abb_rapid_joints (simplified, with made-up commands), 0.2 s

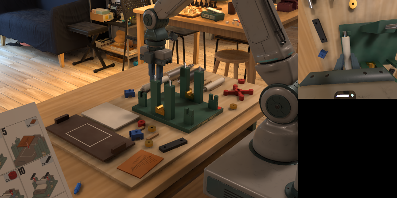R joints -5 22 -6 107 4 52 -95, 533 -1 102, 0 2 -100, -100 -2 0, 21. Torso joints 438. Base. Camera -299 935 615, 62 -66 -42, -74 -67 -2
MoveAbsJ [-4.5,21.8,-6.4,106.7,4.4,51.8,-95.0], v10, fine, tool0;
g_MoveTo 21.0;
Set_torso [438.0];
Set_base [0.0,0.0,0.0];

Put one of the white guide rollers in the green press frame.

MoveAbsJ [-4.5,22.3,-6.3,107.0,4.5,51.0,-95.1], v30, fine, tool0;
g_MoveTo 0.0;
